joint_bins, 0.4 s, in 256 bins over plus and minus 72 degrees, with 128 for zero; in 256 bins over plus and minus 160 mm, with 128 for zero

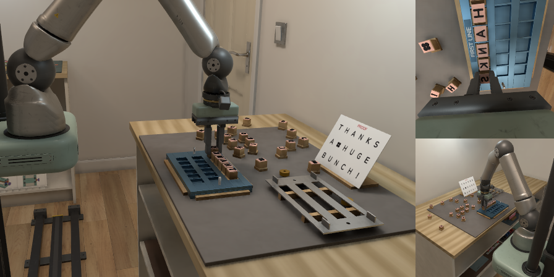R joints 10 33 -17 112 14 38 55, 478 -185 47, -1 0 -100, -100 0 1, 19. Torso joints 522. Base. Camera 140 -1156 411, 30 90 -31, 95 -30 3

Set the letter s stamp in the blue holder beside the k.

128 129 128 129 129 126 127 0 128 128 128 128
